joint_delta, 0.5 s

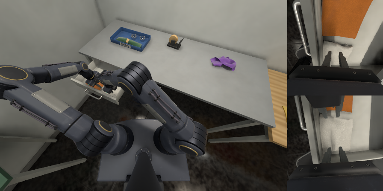R joints -59 75 -14 70 -5 41 -9, 427 249 815, 19 10 -98, 90 -42 13, 24. L joints 47 43 32 93 -37 50 -114, 474 352 814, 4 -21 -98, 90 -42 13, 24. Torso joints 494. Base. Head 0 63. Camera 36 3 1487, 45 0 -89, 0 -100 0

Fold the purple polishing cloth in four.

R527469515482505546471500 L463486504463514569516500 B500500500
